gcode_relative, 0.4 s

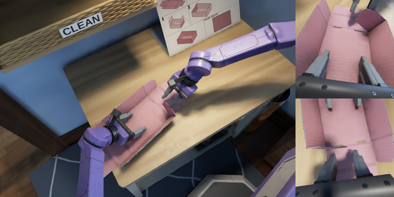R 540 -48 826, 19 47 -86, 98 -1 21, 38. L 569 108 800, -1 -80 -60, -100 1 0, 70. Base. Camera 262 271 1618, 38 -29 -88, -68 -73 -5

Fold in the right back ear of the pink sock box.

T1 G91 G1 X44.1 Y-8.0 Z36.3 A-2.5 B1.9 C0.0 S0.3
